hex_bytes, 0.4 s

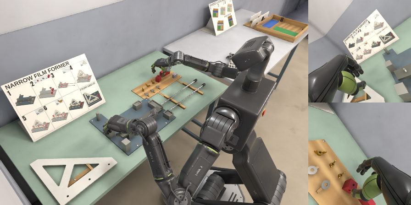R 70 894 1305, -7 97 25, -88 -17 44, 46, tips 15 16 125, 24 77 125, 7 77 125, -10 40 66, -21 39 59. L -138 779 669, -33 93 15, 78 36 -51, 18, tips 15 -30 124, 21 -63 125, 4 -63 126, -12 -64 122, -28 -66 110. Base. Camera 980, 3 67 75, 100 -5 0

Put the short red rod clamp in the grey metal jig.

8037F782080080080085380080080080080080080080080080080080080080080076C8378887D96F6837D01800800800800800800800800800800800800800800800800800800
